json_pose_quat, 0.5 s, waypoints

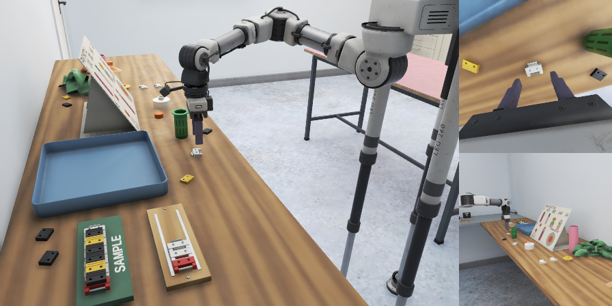R 731 -96 60, 0 0 -100, -2 -100 0, 59. Base. Camera 856 903 501, -19 -87 -44, -98 21 0
{"arm": {"position": [0.731, -0.096, 0.060], "rotation": [0.000, -1.000, 0.010, 0.002], "gripper": 0.059}, "base": [0.000, 0.000, 0.000]}

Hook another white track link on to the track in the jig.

{"arm": {"position": [0.734, -0.093, 0.017], "rotation": [0.000, -1.000, 0.001, 0.002]}}
